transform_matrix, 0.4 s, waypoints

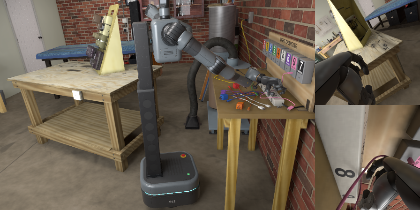R 666 -283 917, -16 -88 -45, 93 -29 23, 14, tips 18 26 107, 26 68 109, 6 44 75, -13 40 67. L 182 523 1061, -5 17 -98, 81 -56 -14, 14, tips 17 -25 108, 26 -67 109, 6 -44 75, -13 -40 66. Base. Camera -87 -1498 1438, 3 92 -39, 99 -6 -8
right matrix: 0.336 0.928 -0.161 0.666 0.379 -0.290 -0.879 -0.283 -0.862 0.234 -0.449 0.917; gripper: 0.014; thumb: 0.018 0.026 0.107; index: 0.026 0.068 0.109; middle: 0.006 0.044 0.075; ring: -0.013 0.040 0.067
left matrix: 0.579 0.813 -0.054 0.182 0.808 -0.564 0.172 0.523 0.109 -0.143 -0.984 1.061; gripper: 0.014; thumb: 0.017 -0.025 0.108; index: 0.026 -0.067 0.109; middle: 0.006 -0.044 0.075; ring: -0.013 -0.040 0.066
base: 0.000 0.000 0.000

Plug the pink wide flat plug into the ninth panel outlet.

right matrix: 0.361 0.918 -0.167 0.663 0.405 -0.315 -0.858 -0.285 -0.840 0.242 -0.486 0.917; gripper: 0.013; thumb: 0.017 0.026 0.107; ring: -0.013 0.040 0.066
left matrix: 0.579 0.813 -0.054 0.182 0.808 -0.564 0.172 0.523 0.110 -0.143 -0.984 1.061; gripper: 0.013; thumb: 0.017 -0.026 0.108; ring: -0.013 -0.040 0.067
